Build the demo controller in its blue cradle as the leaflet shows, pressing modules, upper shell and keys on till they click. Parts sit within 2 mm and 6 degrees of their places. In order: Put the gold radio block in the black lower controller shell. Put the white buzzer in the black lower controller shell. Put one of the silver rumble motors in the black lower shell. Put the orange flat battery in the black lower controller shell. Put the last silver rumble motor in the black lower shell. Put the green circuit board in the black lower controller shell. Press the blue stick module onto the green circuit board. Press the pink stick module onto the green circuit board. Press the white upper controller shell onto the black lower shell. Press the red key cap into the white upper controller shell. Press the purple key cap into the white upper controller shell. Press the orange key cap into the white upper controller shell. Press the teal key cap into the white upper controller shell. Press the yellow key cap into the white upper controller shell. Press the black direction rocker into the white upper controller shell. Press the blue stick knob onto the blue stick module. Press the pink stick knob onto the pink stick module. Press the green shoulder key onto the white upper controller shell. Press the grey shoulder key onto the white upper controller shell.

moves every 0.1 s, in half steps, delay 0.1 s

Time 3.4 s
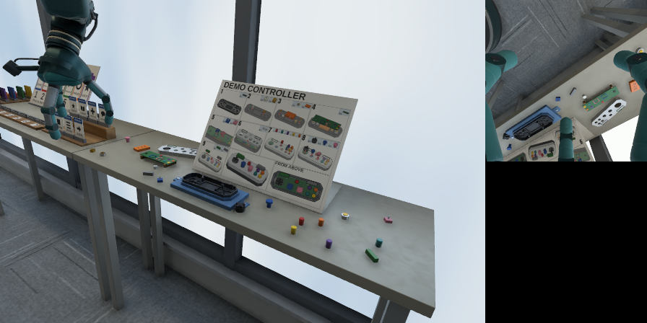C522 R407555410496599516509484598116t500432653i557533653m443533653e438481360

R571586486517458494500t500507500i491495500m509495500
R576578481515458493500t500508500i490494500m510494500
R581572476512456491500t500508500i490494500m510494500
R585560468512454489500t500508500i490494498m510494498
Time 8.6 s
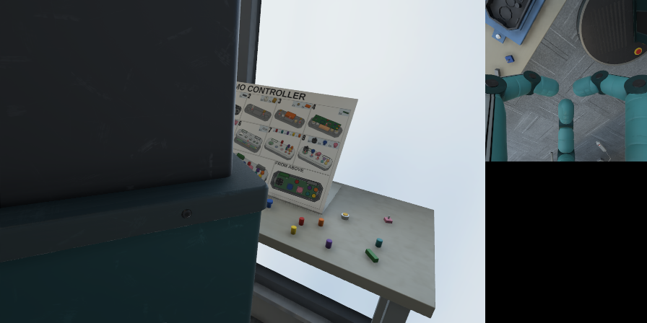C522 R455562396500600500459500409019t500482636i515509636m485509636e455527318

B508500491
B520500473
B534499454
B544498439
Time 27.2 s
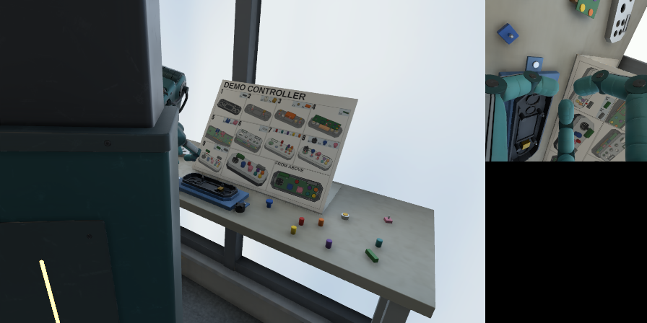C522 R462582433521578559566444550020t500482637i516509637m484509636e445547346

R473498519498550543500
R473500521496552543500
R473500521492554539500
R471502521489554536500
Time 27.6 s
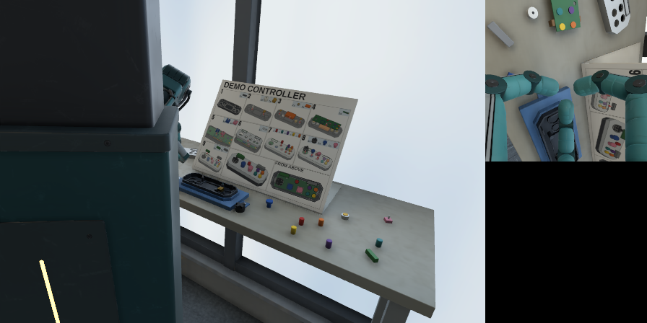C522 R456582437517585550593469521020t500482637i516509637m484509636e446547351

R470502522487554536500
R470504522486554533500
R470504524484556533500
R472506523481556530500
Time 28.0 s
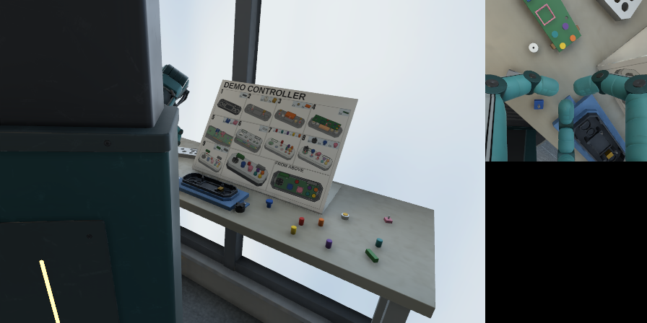C522 R450583441512593535599493484020t500482637i516509637m484509636e448548356

R472508525479558527500
R472510525479558523500
R472514523477558520500
R475516522478560517500
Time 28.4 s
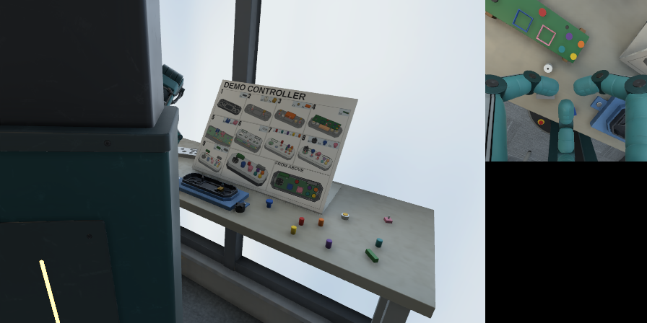C522 R444585446506598517584504446020t500482637i516509637m484509636e449548363

R477520520481560513500
R480524517483556509500
R486524511488544507500
R492518506495530503500
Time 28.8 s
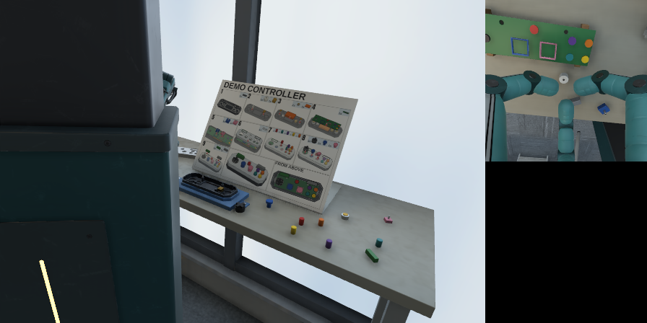C522 R439590449501600501555501417020t500482637i516509637m484509636e449548369

R498510501500516500500
hold
hold
hold
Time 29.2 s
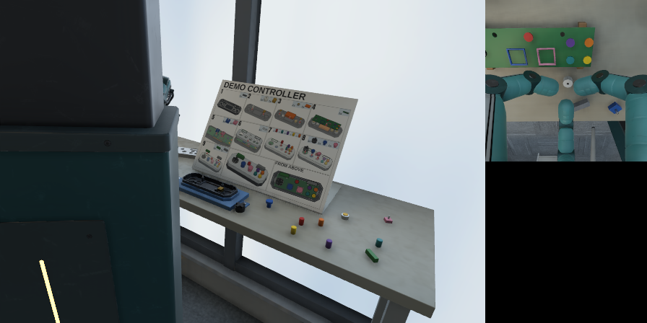C522 R439591450500600500546500411020t500482637i516509637m484509636e449548370

R499506496
R500510492
R500518492
R501524496
R501524498
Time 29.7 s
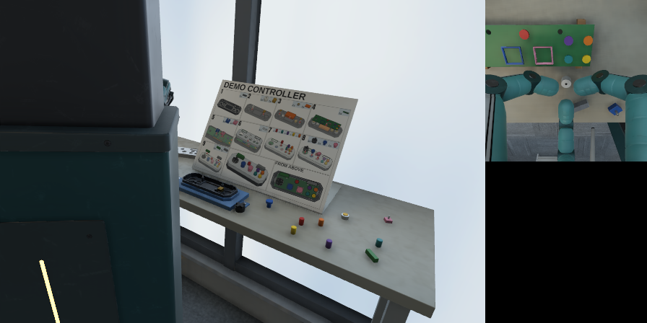C522 R439593449500600500546500411020t500482637i516509637m484509636e449548368

R500518500
hold
hold
R500500500
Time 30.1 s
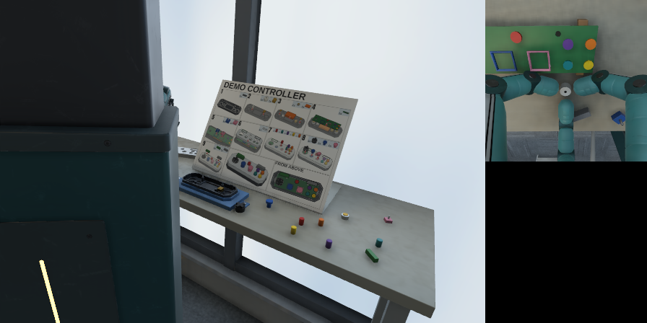C522 R439597449500600500546500411020t500482637i516509637m484509636e449548367

hold
Rt500503500i497498500m502499500
Rt500505500i495497500m504498500
Rt500505500m504498500
Rt500505500i495497500m504498500
Rt500504500i495497500m504498500
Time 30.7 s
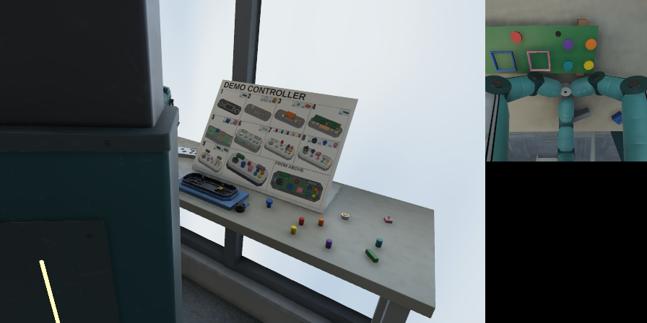C522 R439597449500600500546500411012t500486637i512507637m487508636e449548367

Rt500504500i495497499m504498500
Rt500501499i498499498m502499499
Rt500502497i496497495m505497496
hold
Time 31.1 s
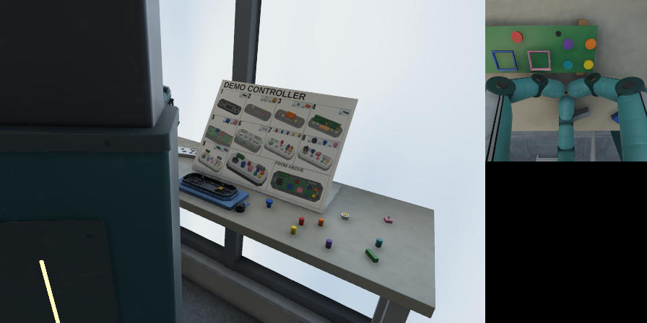C522 R439597449500600501546500411007t500489637i510506638m488507638e449548367

Rt500503498i495497496m505497496
Rt500502499i496498498m504498497
hold
hold
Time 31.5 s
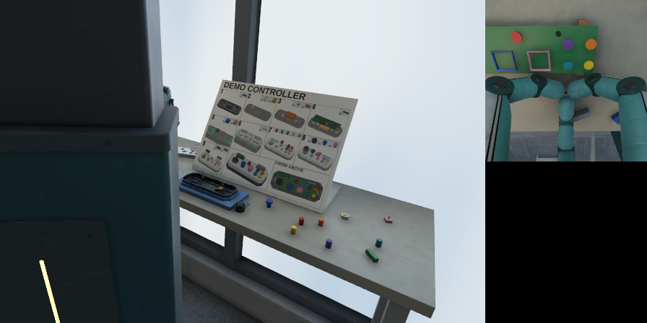C522 R439597449500600500546500411007t500489636i510506637m489507637e449548367

R500486500
R505470497499504502500
R524456484500512500500
R546454466500522500500
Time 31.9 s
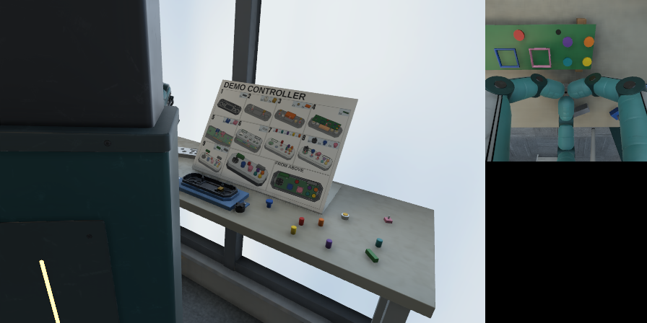C522 R439594448500600500546500411007t500489636i510506637m489507637e449548367

R565464450500528500500i496498497
R578478442498530499500t500503498i495497496m505497496
R583486439498530499500
R583488439498530499500
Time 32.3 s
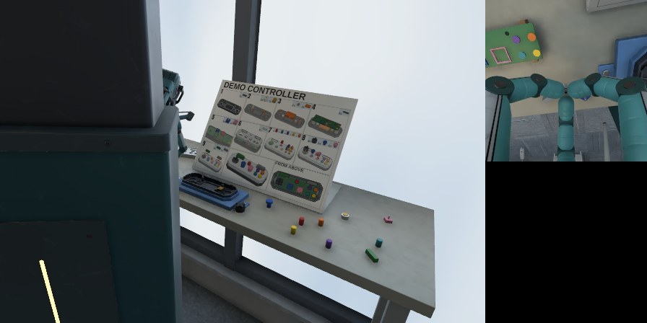C522 R451587439500600501529501404007t500489636i510506637m489507637e449548359

R582490441500530500500
R580492442499528498500
R569502450499526498500
R553514462499522498500
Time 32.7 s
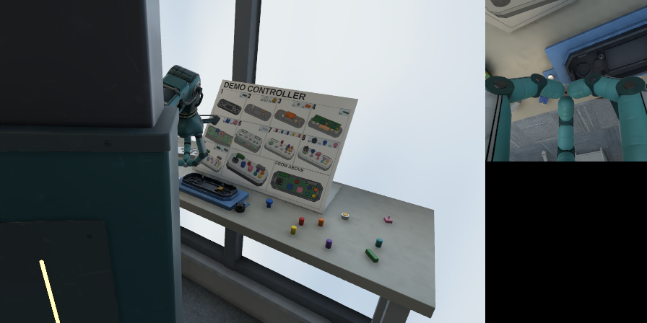C522 R468585427499600501508501400007t500489636i510506637m489507636e445547352

R532522478498516499500
R512522493
R502514499t500502499i496498498m504497497
R500506500501500498500
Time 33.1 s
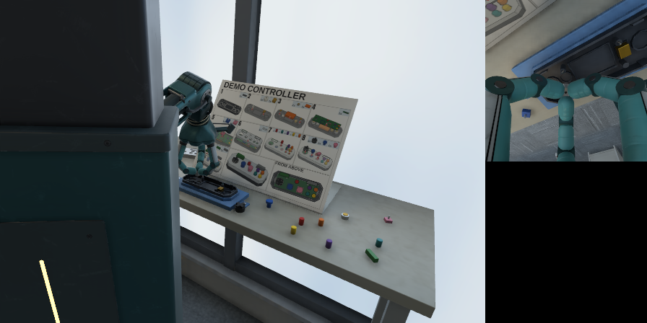C522 R476588422499600500496500400007t500489636i510506637m489507636e442547350

Ri496498497
hold
hold
R502508501
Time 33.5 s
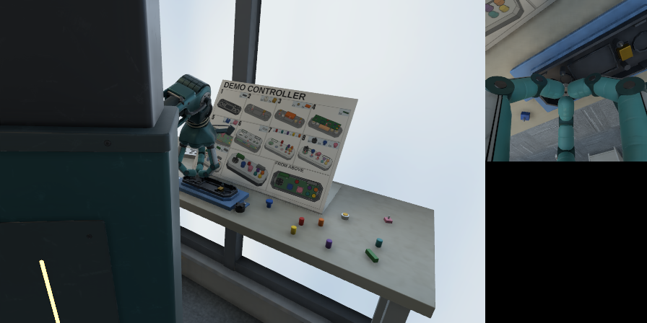C522 R476589422500600500496500400007t500489637i510506637m489507637e441547349

R502514501
R502516501
R500512500
R500510500
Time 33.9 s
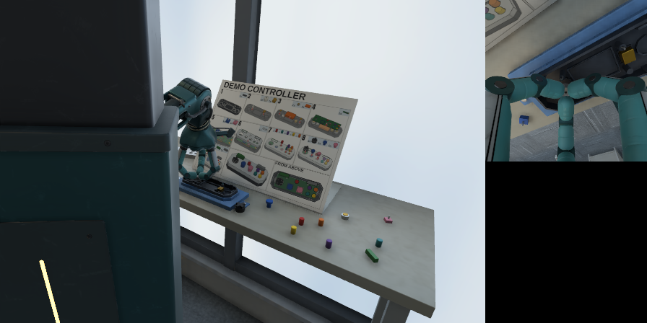C522 R476591422500600500496500400007t500489637i510506637m489507637e441547349

R500506500
hold
hold
Rt500501499i498499498m502499498
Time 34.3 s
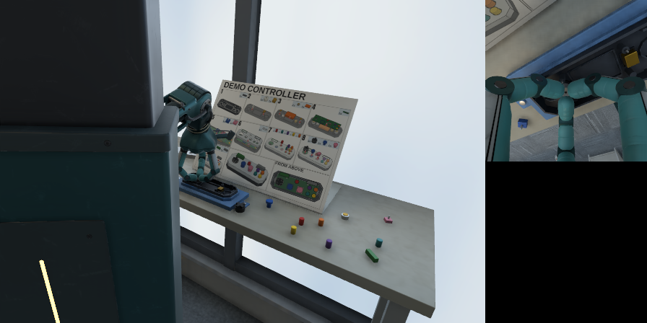C522 R476592422500600500496500400007t500489637i510506637m489507637e441547349

Rt500500499i499500500m501500500
Rt500499500i501501500m499501500
Rt500498500i502501500m498501500
Rt500497500i503502500m497502500
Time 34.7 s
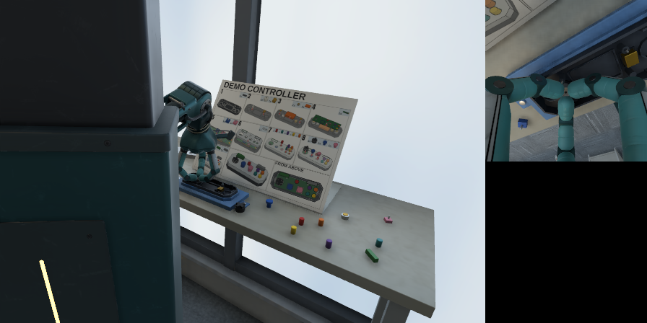C522 R476592422500600500496500400008t500488636i510506637m488507636e441547349

Rt500497500i503502500m497502500
Rm497502500
hold
Rm498501501
R500498500
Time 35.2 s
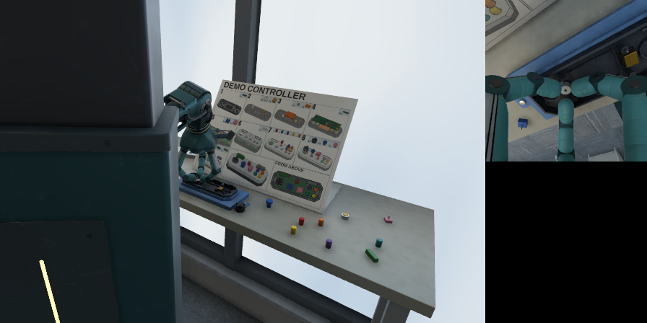C522 R476592422500600500496500400015t500485636i513508637m485509636e441547349

R500494500
R500488500
R500484500t500499500i501500500m502499500
R500482500
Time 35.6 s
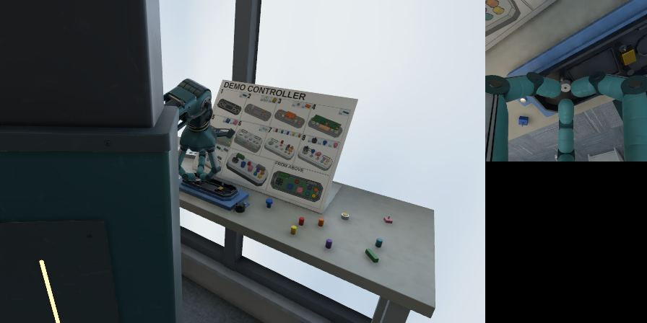C522 R476591422500600500496500400016t500485636i513508637m484509637e441547349

R500484500
hold
hold
hold
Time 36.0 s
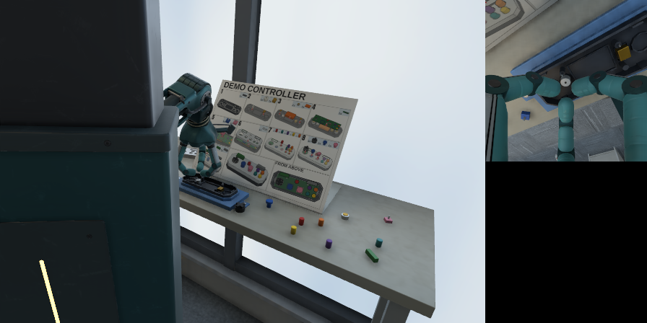C522 R476588422500600500496500400016t500484636i514508637m486508637e441547350

R480488511500492500500t500496500i504502499m496502500
R458478523500484500500
R432480538500478500500
R414490550500476500500
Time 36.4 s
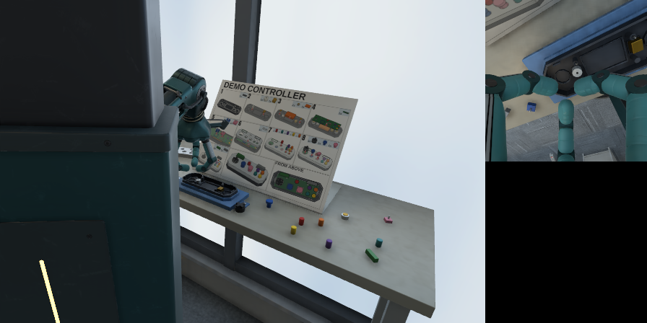C522 R470585425500600500504500400023t500480636i517510636m483510637e443547350

R404498555499476502500
R404502555499478502500
R404504555501478502500
R405504553502476501500
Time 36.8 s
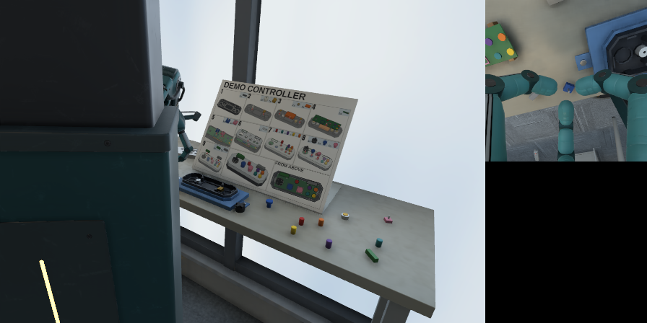C522 R449585437500600500522500403024t500480636i518510636m482510637e449548357

R404504555502476501500
R402504554499476502500
R404504555499478502500
R404504555501478502500
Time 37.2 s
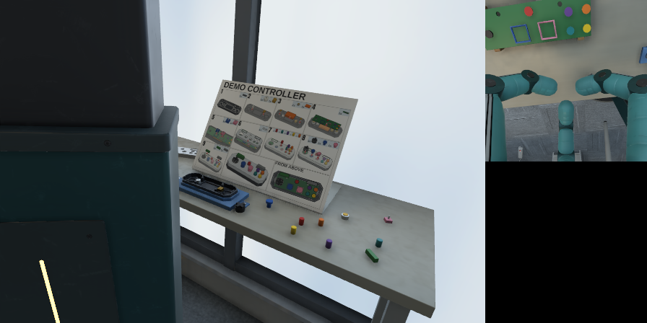C522 R431586447501600499537499407024t500480636i518510636m482510637e448548367

R404502555501478502500
R404504555501478502500
R404504555501478502500
R405506553501476502500
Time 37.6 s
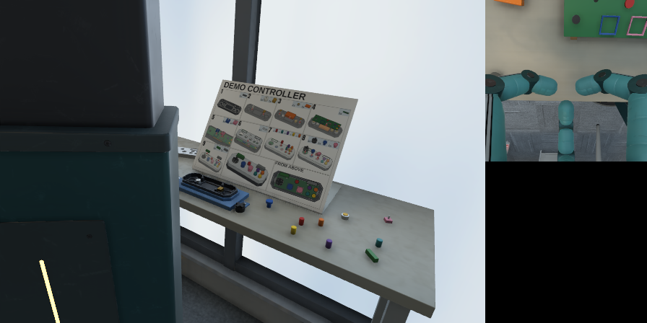C522 R411587458500600500551500414024t500480636i518510636m482510637e443546381

R409510552499476502500
R419514547500478500500
R439518536502482501500
R462520522501486502500
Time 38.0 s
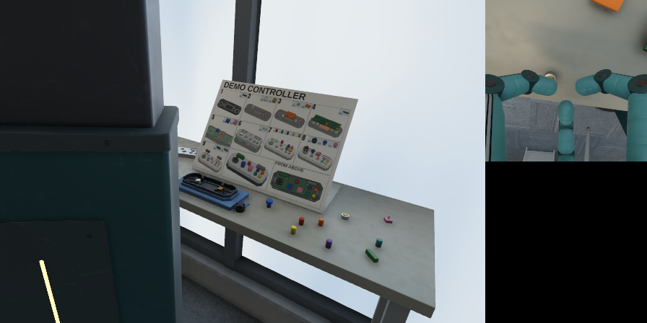C522 R393589468501600499564499423024t500480636i518510636m482510637e434540395

R485514510501492502500
hold
hold
hold
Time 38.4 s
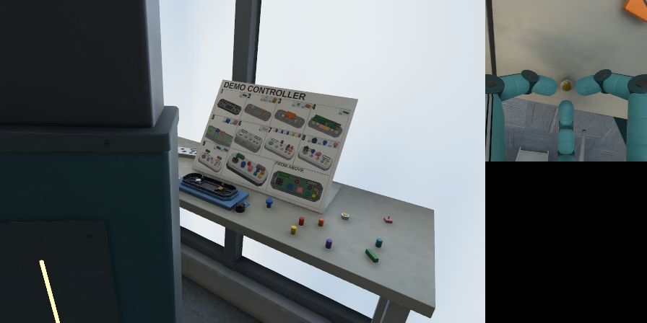C522 R390592470500600500568500427024t500480636i518510636m482510637e431538398

R498504491
R498510487
R498520487
R500524494
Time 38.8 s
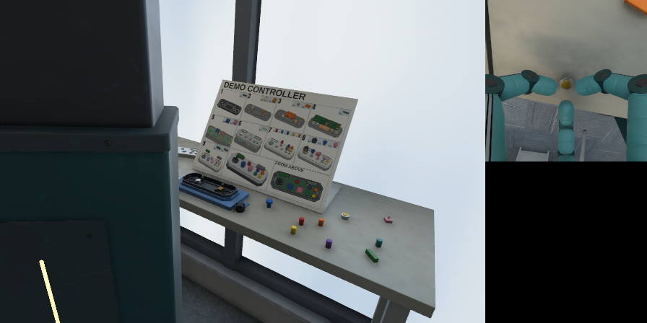C522 R389593468500600500568500427024t500480636i518510636m482510637e431539397

R500522500
R499516502
R499508502
hold
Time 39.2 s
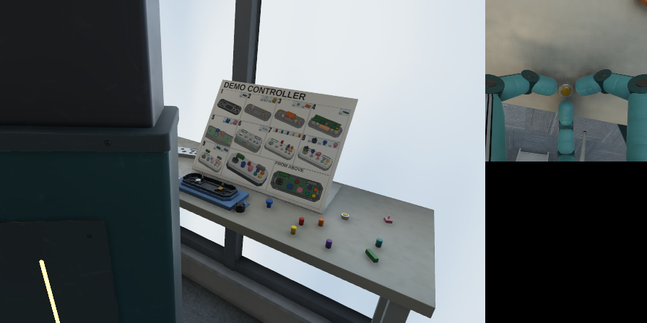C522 R389597468500600500568500427024t500480636i518510636m482510637e432539396

hold
Rt500504500i498499500m503498500
Rt500506500i496498500m505497500
hold
Rt500504500i496498500m505497500
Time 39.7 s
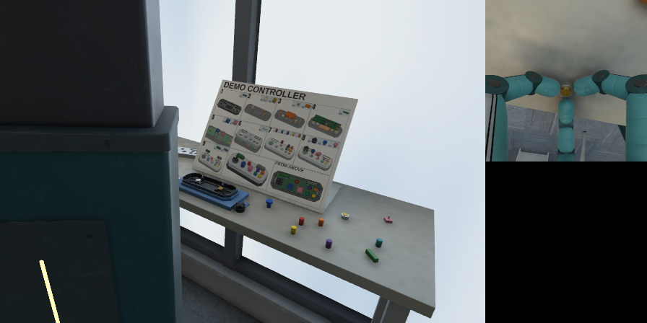C522 R389597468500600500568500427017t500484636i516509636m485508637e432539396

Rt500504500i496498500m505497500
Rt500504500i496498500m505497500
Rt500500499i498499499m502499498
Rt500502497i496498496m505497495
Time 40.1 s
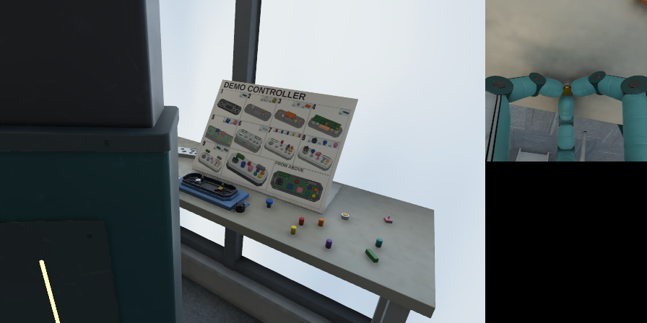C522 R389597468500600500568500427012t500487638i513508638m488507638e432539396

Rt500503496i494497495m506497494
R500502500m506497496
Ri495497496
Rt500503498
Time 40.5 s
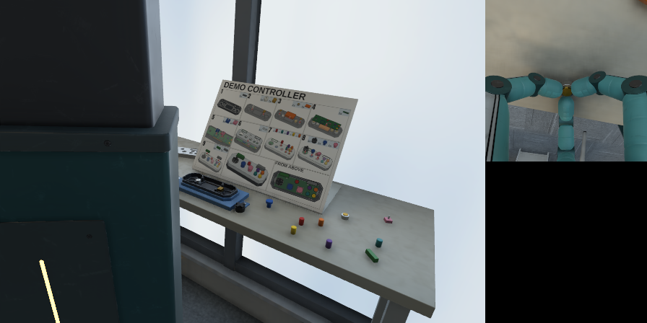C522 R389597468500600500568500427012t500486636i513508636m488507637e432539396

hold
R502498501
R505486497500502500500
R514472494500506500500
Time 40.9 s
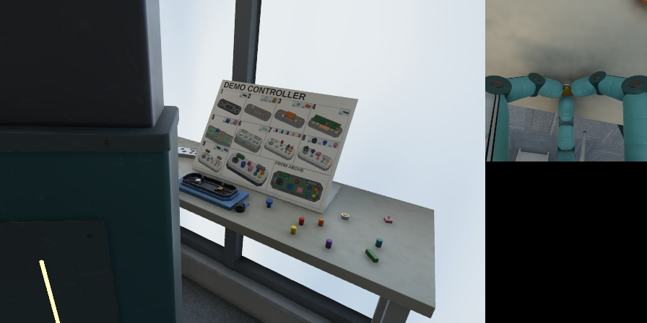C522 R389597468500600500568500427012t500486636i513508636m488507637e432539396

R544468478500514500500
R574472462500522500500
R594482451500526500500
R599486448500526500500
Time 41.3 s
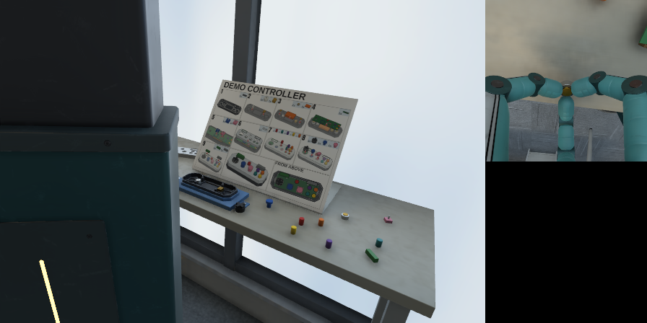C522 R400591463499600501559501419012t500486636i513508636m488507637e436542390

R601492447498524499500
R601492447498524499500
R601494447499524498500
R599492446499524498500
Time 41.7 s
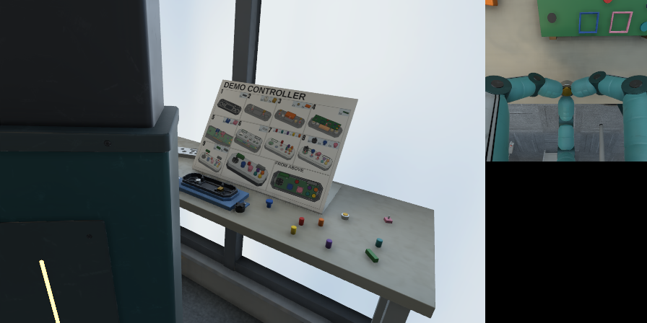C522 R421589452499600500544501410012t500486636i513508636m488507637e445547376

R599492446499526498500
R600492444499528498500
R599494446501528498500
R599494446500526500500
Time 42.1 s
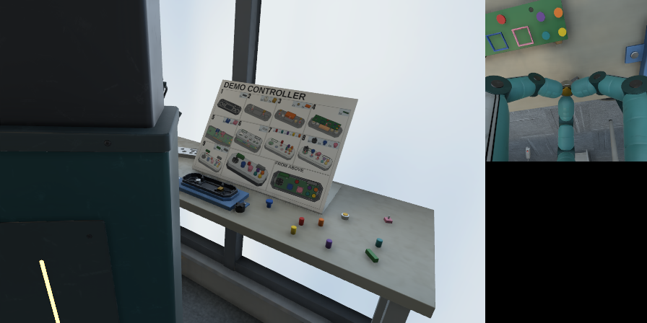C522 R444587439499600501524501403012t500486636i513508636m488507637e449548358

R599494446498526499500
R598494446499528498500
R590500452499528498500
R577506458499524498500
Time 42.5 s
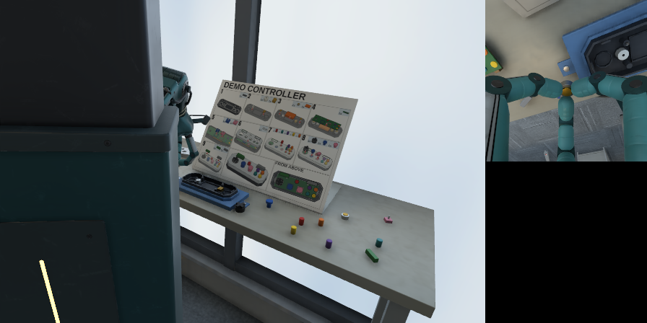C522 R464586428499600501505501400012t500486636i513508636m488507637e445547350

R552512474499516498500
R525518487499510498500
R509514497
hold
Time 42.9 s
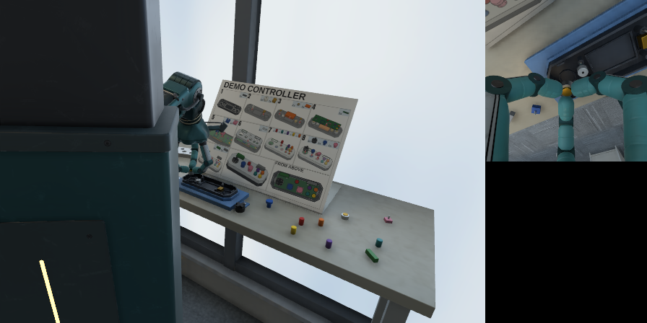C522 R471589425500600500496500400012t500486636i513508636m488507637e443547349

hold
hold
R500510500
R500518500
R498518499
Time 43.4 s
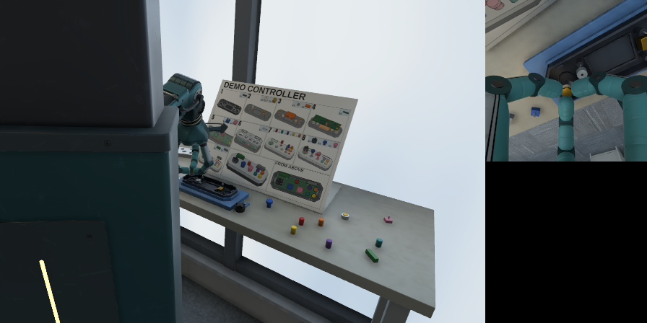C522 R471589425500600500496500400012t500486636i513508636m488507637e443547349

R500512500
R500510500
hold
hold
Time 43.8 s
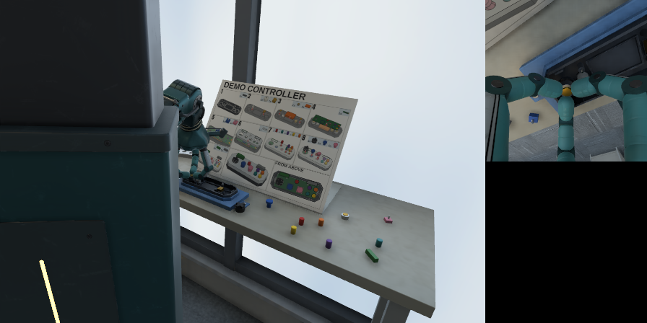C522 R471592425500600500496500400012t500486636i513508636m488507637e443547348

R500500500
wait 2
Rt500501499i497498498m503498498
Rt500499500i499500500m501500500
Ri501501500m499501500
Rt500498500i502501500m498501500
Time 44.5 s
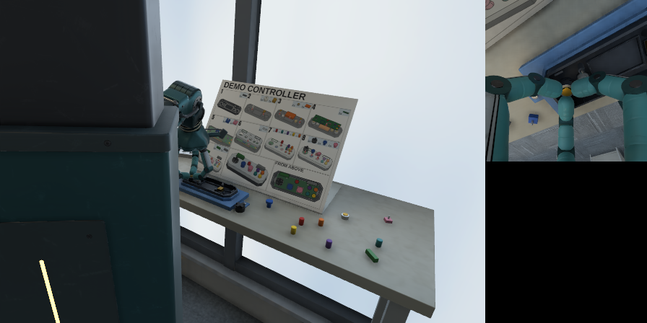C522 R471593425500600500496500400012t500486636i513508636m488507637e443547348

Rt500497500i503502500m497502500
Ri501501500m497502500
hold
hold
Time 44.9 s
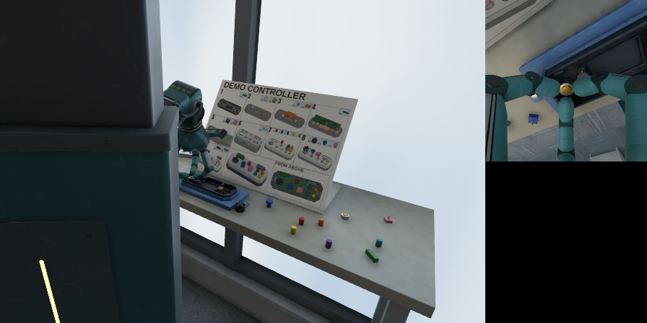C522 R471593425500600500496500400018t500483636i516509636m485508637e443547348

hold
R500498500
R500494500
R500488500
R500484500
R500482500
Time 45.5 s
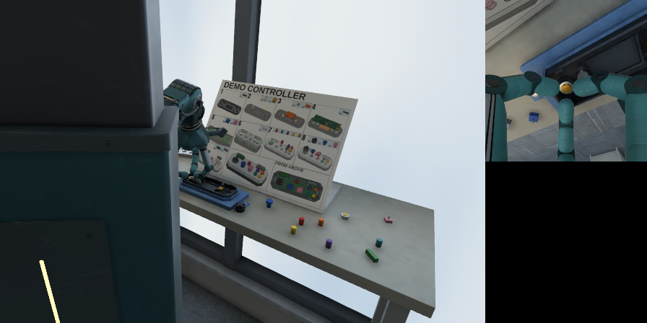C522 R471591425500600500496500400019t500483636i515509636m485509637e443547348

R500484500
hold
hold
hold
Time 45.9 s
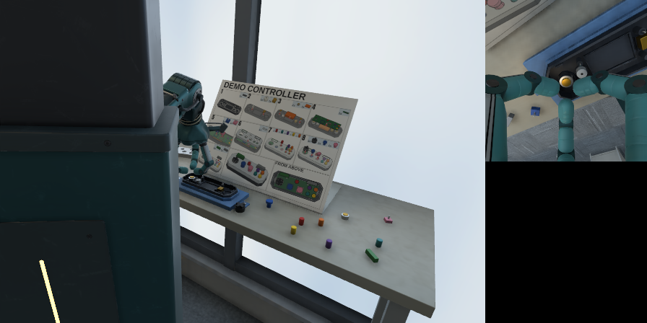C522 R471588425500600500496500400019t500483636i515509636m485509637e443547349

R490480512500488500500t500494500i505503500m495503500
R477464527500474500500t500489500i509505500m491505500
R459466553500460500500t500489500i510505500m491505499
R441480572499452502500m494504500
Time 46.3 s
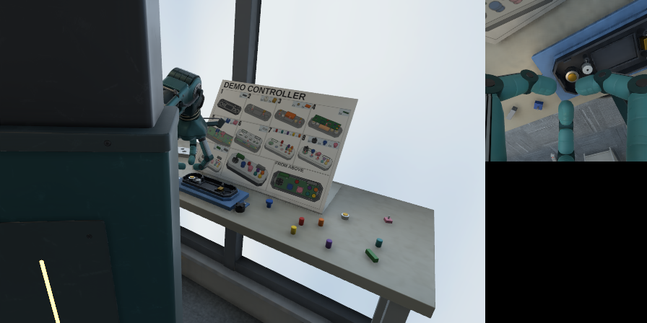C522 R469585427500600500505500400029t500477636i519511636m481511637e445547352

R431492586499450502500
R430500588499452502500
R430504588500454500500
R429504585502454501500
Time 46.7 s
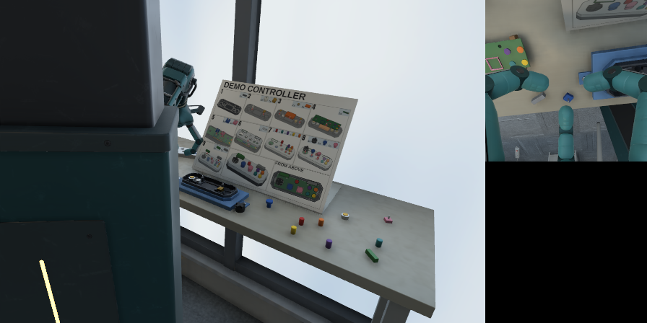C522 R456582443500600500538499408043t500470636i526515636m475515637e450548367

R428504587501454502500
R430504588501454502500
R430504588501454502500
R430506588501454502500
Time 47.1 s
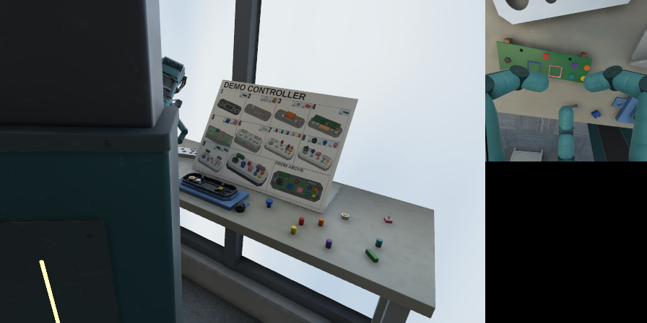C522 R441583461501600500566499425043t500470636i526515636m475515637e450545385

R431506586502454501500
R431508586502452501500
R436516583501452502500
R442526575501454502500
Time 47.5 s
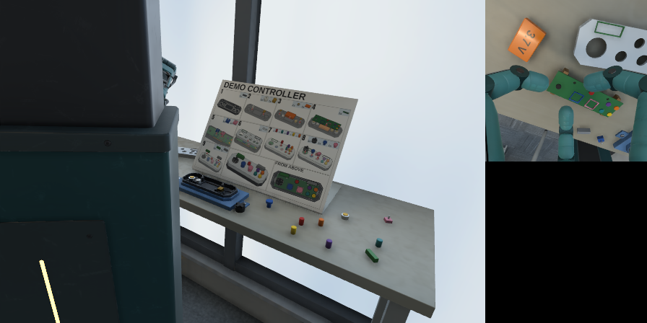C522 R426585479501600500587499451043t500470636i526515636m475515637e446536405

R460532551502464501500
R479532527502474501500
R495522509
R501508502501496502500
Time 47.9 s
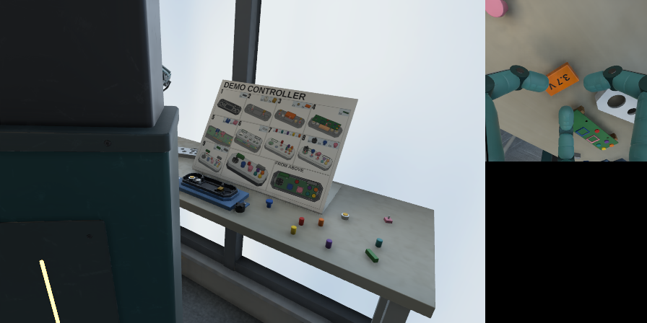C522 R417591490501600500597499476043t500470636i526515636m475515637e442525421

hold
R500500500500500500500
hold
R498506493500496500500
